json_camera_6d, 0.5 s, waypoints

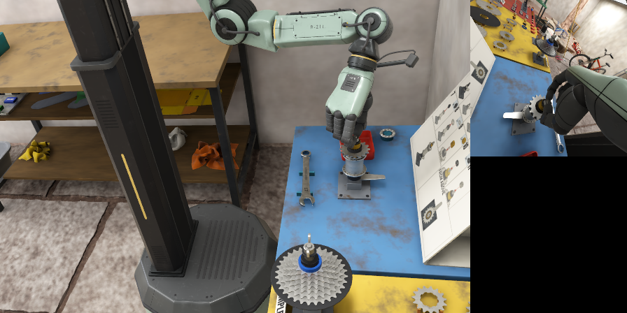R 273 -37 1133, 11 79 60, -63 53 -58, 2, tips 22 39 128, 28 69 130, 8 52 86, -13 49 76. Base. Camera 1679, -14 -77 -62
{"arm": {"position": [0.273, -0.037, 1.133], "rotation": [0.772, 0.313, -0.554, -0.626, 0.525, -0.576], "gripper": 0.002, "thumb": [0.022, 0.039, 0.128], "index": [0.028, 0.069, 0.130], "middle": [0.008, 0.052, 0.086], "ring": [-0.013, 0.049, 0.076]}, "base": [0.000, 0.000, 0.000]}

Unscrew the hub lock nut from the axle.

{"arm": {"position": [0.275, -0.035, 1.129], "rotation": [0.988, -0.150, -0.047, 0.051, 0.590, -0.806], "gripper": 0.000, "thumb": [0.025, 0.060, 0.118], "index": [0.029, 0.049, 0.118], "middle": [0.008, 0.052, 0.078], "ring": [-0.013, 0.050, 0.070]}, "base": [0.000, 0.000, 0.000]}
